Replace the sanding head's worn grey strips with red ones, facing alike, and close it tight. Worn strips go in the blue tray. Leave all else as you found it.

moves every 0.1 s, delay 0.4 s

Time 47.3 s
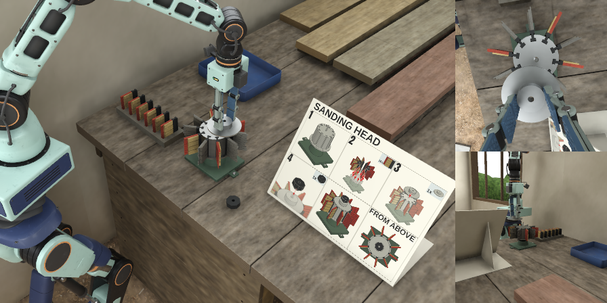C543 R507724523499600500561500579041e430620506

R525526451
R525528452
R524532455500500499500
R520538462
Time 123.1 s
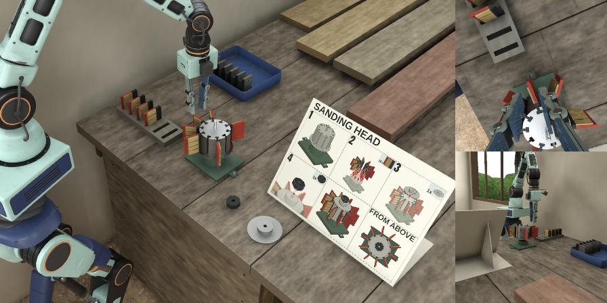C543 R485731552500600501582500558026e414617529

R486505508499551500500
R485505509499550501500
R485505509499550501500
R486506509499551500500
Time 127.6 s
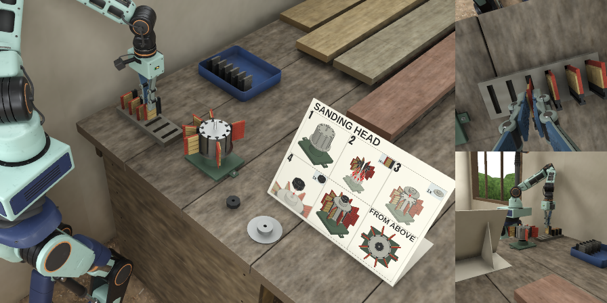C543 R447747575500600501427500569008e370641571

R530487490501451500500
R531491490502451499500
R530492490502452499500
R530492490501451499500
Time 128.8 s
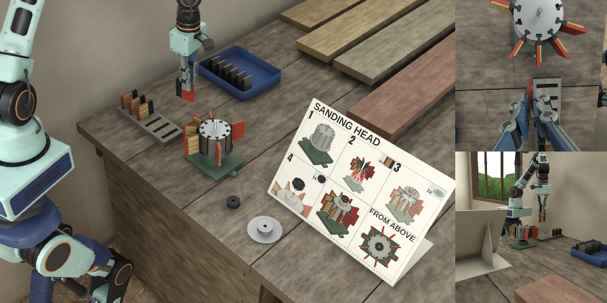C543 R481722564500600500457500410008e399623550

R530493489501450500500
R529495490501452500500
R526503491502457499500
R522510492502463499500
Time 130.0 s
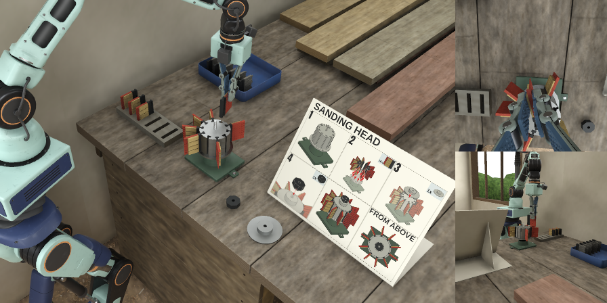C543 R508723555500600500590500456008e426629538

R499512501501500500500
R500510500
R500508499
R500507500
R500504500
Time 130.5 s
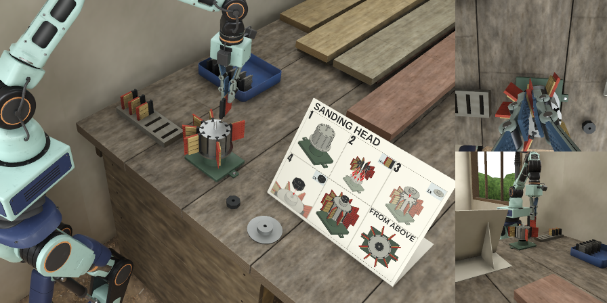C543 R508725555500600500590500456008e426630539

hold
hold
R499506500
R499514500
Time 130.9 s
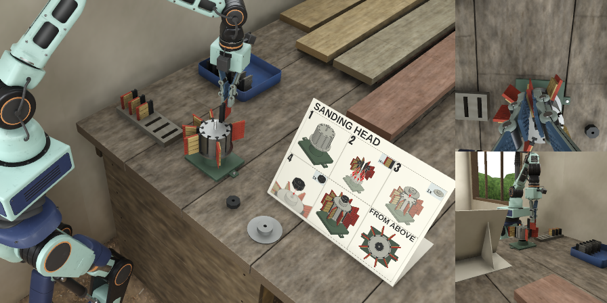C543 R508729555500600501590500456008e427631539

R500522500
R500525500
R499524500
R499520500
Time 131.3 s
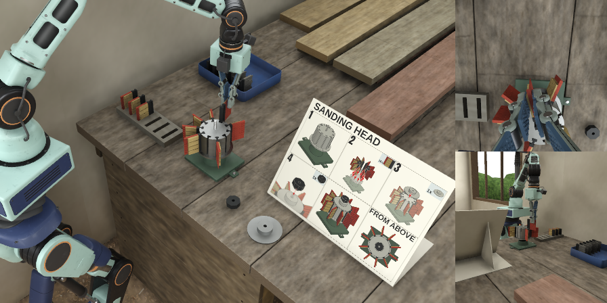C543 R508730555500600501590500456008e427631539

R499514499
R500509500500500500514
hold
hold
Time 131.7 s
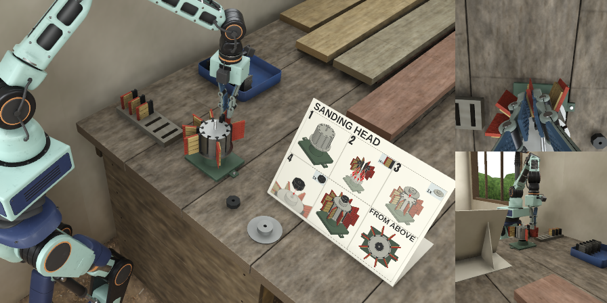C543 R508740555500600501590500456008e430634540

R500499500
hold
hold
hold
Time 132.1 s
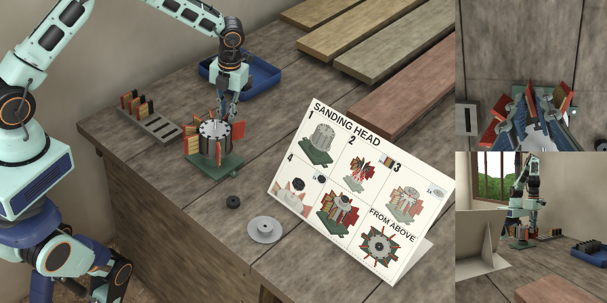C543 R508744555501600501590500456021e431635541

R500496500
R500491500
R500484500
R499478501500502500504
R493472503500511501500
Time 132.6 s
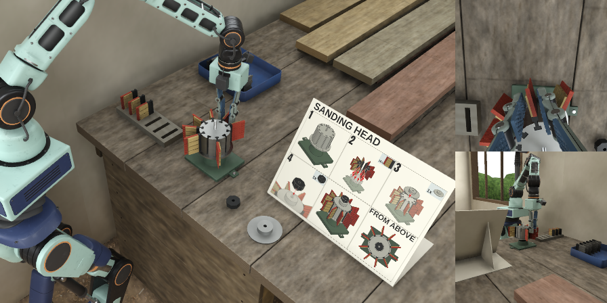C543 R508744555501600501590500456022e431635541

R486471506499522501500e480488506
R477483510498534501500e474489513
R469496513498544501500e472491516
R466503514499549501500e470493517
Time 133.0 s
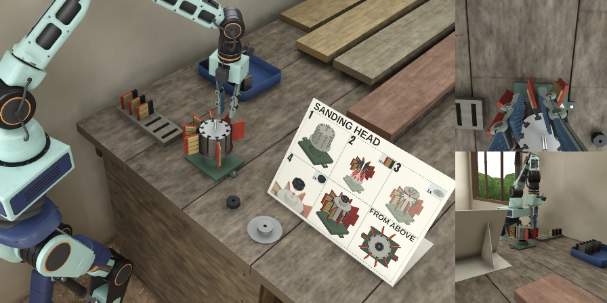C543 R507736555501600501588500453026e429633540

R466505513499549501500
R467506513498549501500
R467507514498550501500
R467507514499550501500
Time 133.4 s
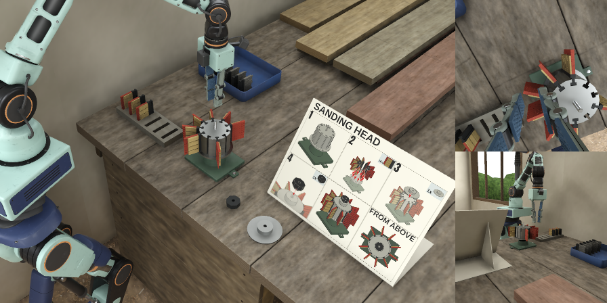C543 R496730560501600500550500414026e419628544

R467507513499549500500e469503518
R467507513498550500500
R466507514499550501500
R466507514499550501500
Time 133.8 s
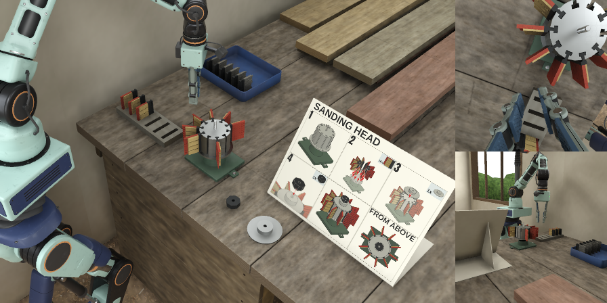C543 R481733566500600500479500402026e406626551

R467506513499549501500e467510515
R466507514499549501500e465513516
R467507513499549500500e465513514
R467507513499550500500e464514513
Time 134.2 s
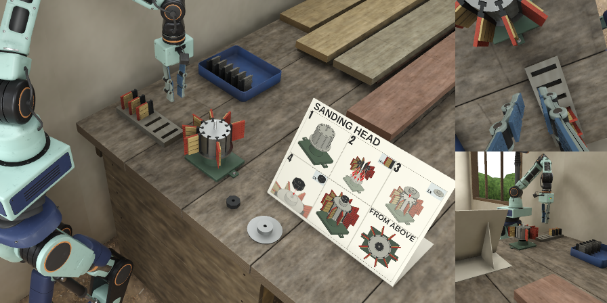C543 R467736571500600500418500443026e392627558

R467508513499549500500e465516512
R471512512499544500500e469518511
R476517509499535501500e477518510
R486518505500521501500
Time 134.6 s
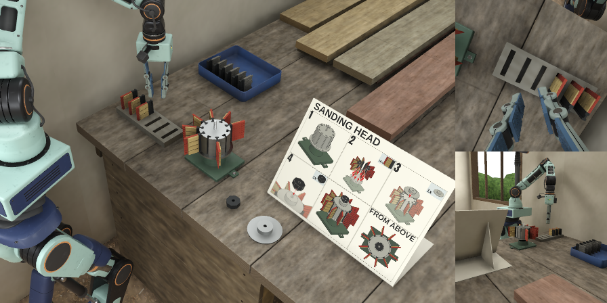C543 R452739577500600500401500513026e377632564

R495516502500509500500
R499510500
hold
R500500500
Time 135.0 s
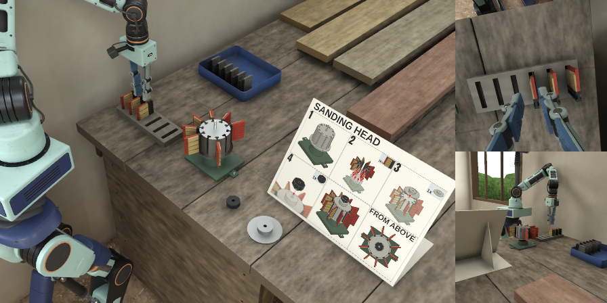C543 R440745582500600500425500566026e363639569

hold
hold
hold
R500507500
R501515500
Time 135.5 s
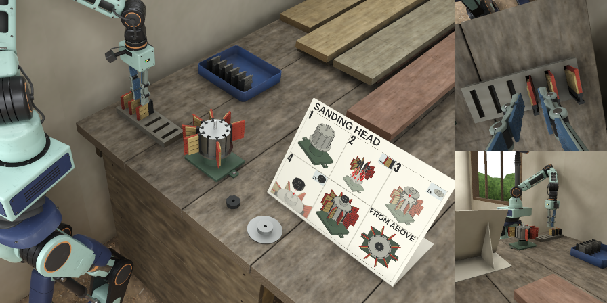C543 R440748582500600500428500569026e362642570

R501521499
R500522499500500500474
R500516500
R500508500
hold
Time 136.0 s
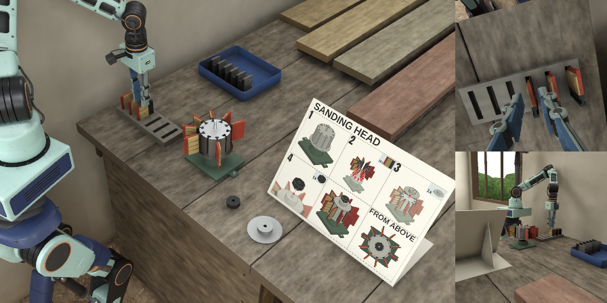C543 R440751582500600500428500569026e363643571

hold
R500501500
hold
hold
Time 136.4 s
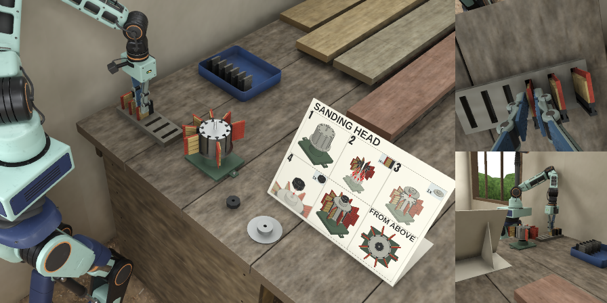C543 R440758582500600500427500569009e365646573

hold
R500492500
R500480501
R500463501e491485489
R502451500500499500500e491481486
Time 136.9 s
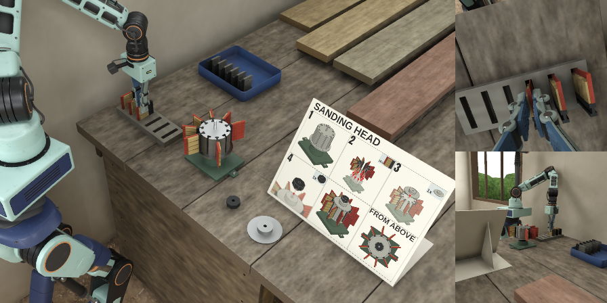C543 R440758582500600500427500569008e365646573

R510447495500492501500e500477483
R521449489500483501500
R534459480500473501500
R544469474500465500500
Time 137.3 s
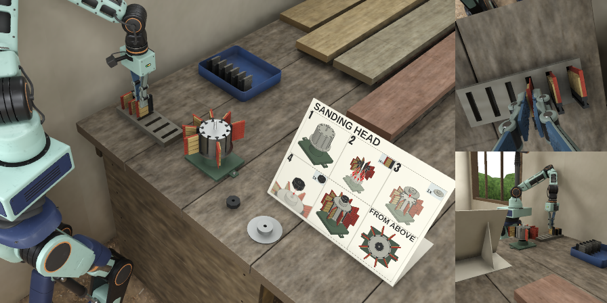C543 R440750582500600500428500569008e363642570

R549480471501461500500
R551485470501460500500
R551487469501459499500
R551487469501458499500
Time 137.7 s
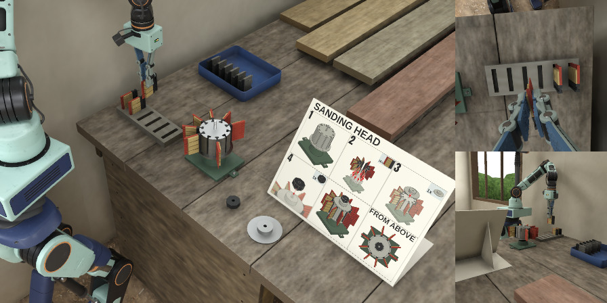C543 R448729577500600500413499550008e368631563

R552487469502458499500e545498484
R552488469502458499500
R551489470501458499500
R552489469501457499500
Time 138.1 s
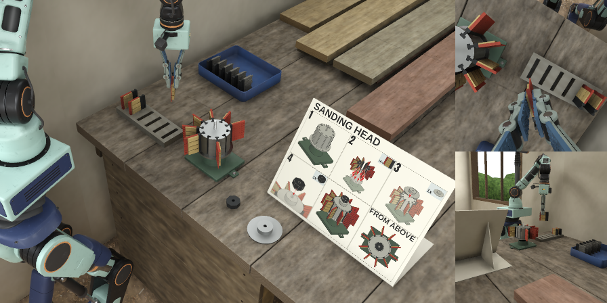C543 R470721564499600500400499493008e389625556

R551493469502459499500
R549498469502460499500
R542510474502465499500
R533521480501473499500
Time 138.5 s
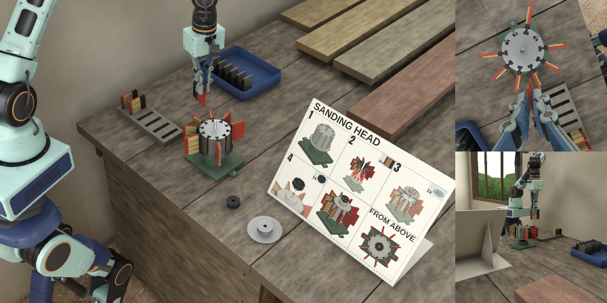C543 R492716551499600500424499435008e409625548

R518524489500485498500
R506519497500494498500
R500510500
hold
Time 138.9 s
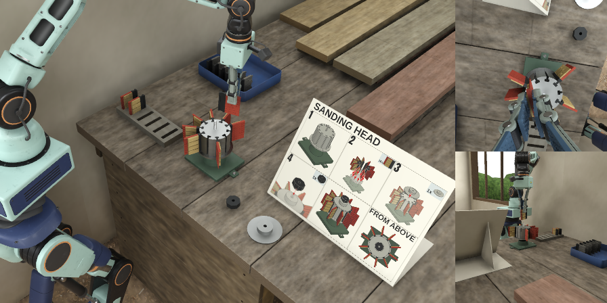C543 R513715538498600500472500404008e429632539

R499500501
hold
hold
hold
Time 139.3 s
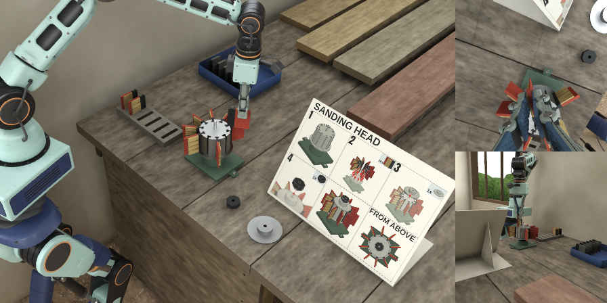C543 R518723535500600500486500401008e433635537

R500505500
R499510500500501499500e499503506
R499512500
R499510500
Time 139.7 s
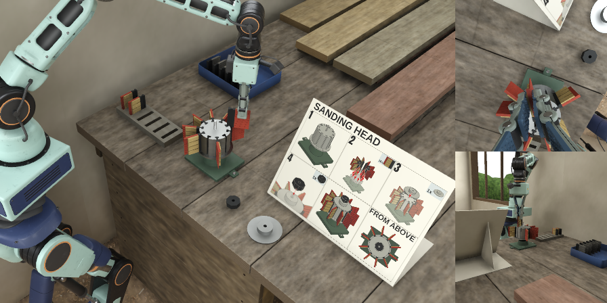C543 R518723535500600500486500401008e433635537

R500509499
R500507500
hold
hold
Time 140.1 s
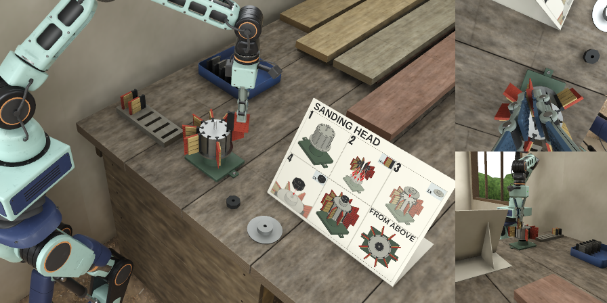C543 R518727536501600500485500401008e433636539

R500500500
hold
R500501500
R500506500
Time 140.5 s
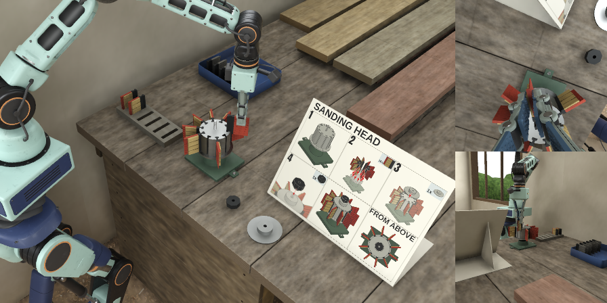C543 R518729536501600500485500401008e434637539

R500513500
R500521500
R500525500
R499524500
R499519500
R499514500
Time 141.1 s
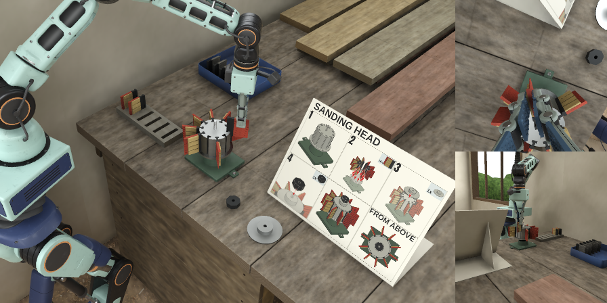C543 R518732536501600500486500401008e434638540

R500510499500500500514
hold
hold
R500499501
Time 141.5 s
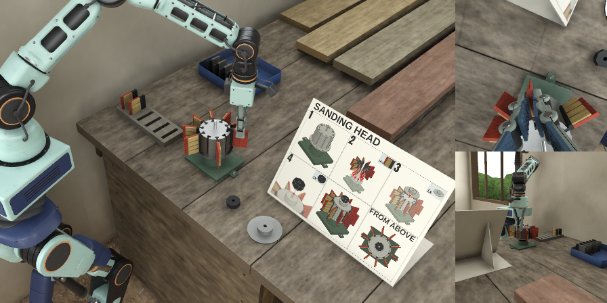C543 R518742536501600500486500401008e436641541

hold
hold
hold
hold
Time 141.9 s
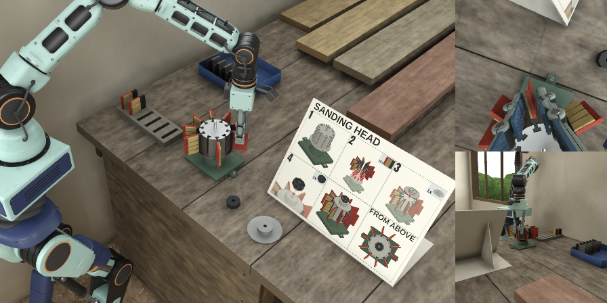C543 R518744535501600500486500401022e437642541

hold
R500496500
R500491500
R500484500
R499477501500501500504
R491469505499507501500
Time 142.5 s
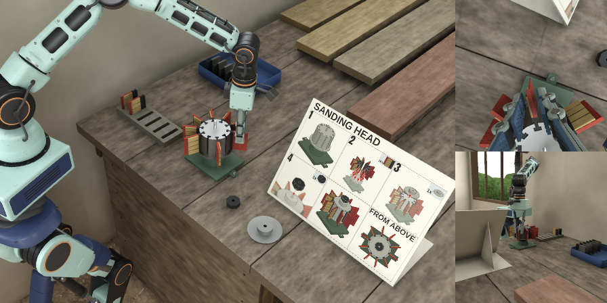C543 R518744536501600500486500401022e437642541

R481465512499514501500
R467475522499524501500e466482516
R456489528499532501500e460485523
R451501532499536501500
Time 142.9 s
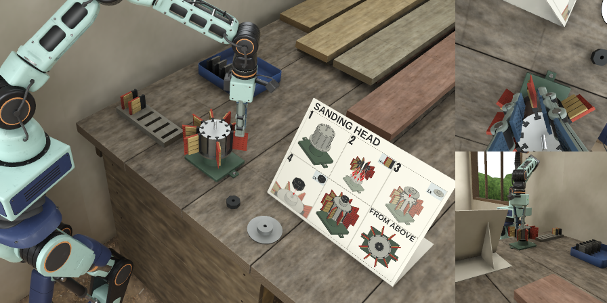C543 R517736536501600500484500401026e435639540

R452506531499536501500
R452508530499536501500
R452509531499537501500e458498521
R451509531499536501500e458502520
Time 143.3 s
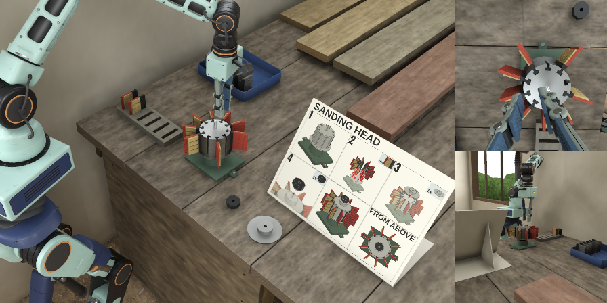C543 R501727546501600500447500415026e421631546

R451509531499536501500e457503518
R451508530499536501500e457504516
R452508530499536501500e457507515
R452509531499537501500e456509513
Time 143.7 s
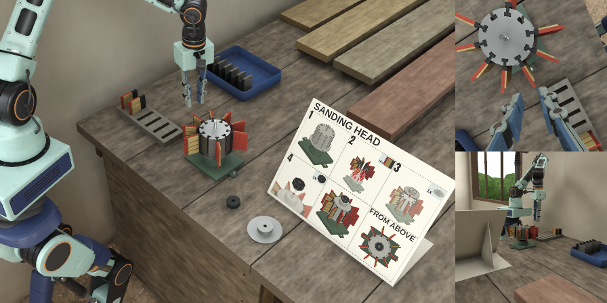C543 R481731559501600499411500455026e403628555

R452510531500536501500e456511511
R452510531500536500500
R453512530499535500500
R460517525499530500500
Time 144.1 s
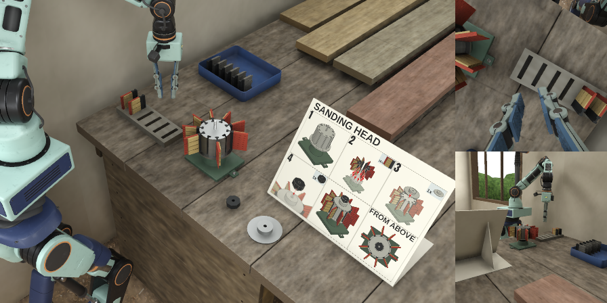C543 R459735572500600499400500507026e383630562

R470522518500523501500
R484521510500513501500
R494517504500505501500
R499510501
